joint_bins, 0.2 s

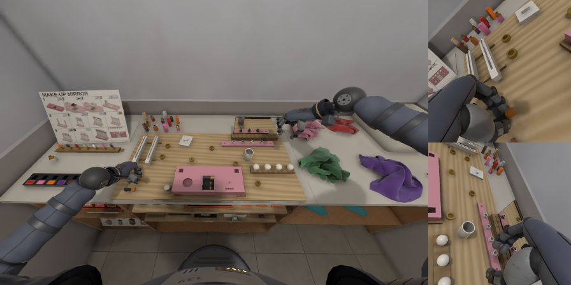R joints 85 67 -87 94 105 -55 -28, 560 -305 1033, 0 0 -100, 64 77 0, 31, tips 16 23 125, 24 69 126, 6 70 125, -10 40 66, -21 39 60. L joints -10 54 -6 118 33 -59 30, 447 358 855, 0 0 -100, -100 0 0, 9, tips 15 -33 124, 24 -58 125, 6 -57 125, -10 -41 59, -21 -40 54. Torso joints 746. Base. Head 0 48. Camera 129 1 1456, 67 0 -74, 0 -100 0

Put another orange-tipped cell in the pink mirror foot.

128 128 128 128 128 128 129 82 128 128 128 128 128 128 128 128 128 128 128 128 128 128 128 146 111 109 148 107 96 143 0 128 128 128 128 128 128 128 128 128 128 128 127 128 127 127 128 128 128 128 128 128
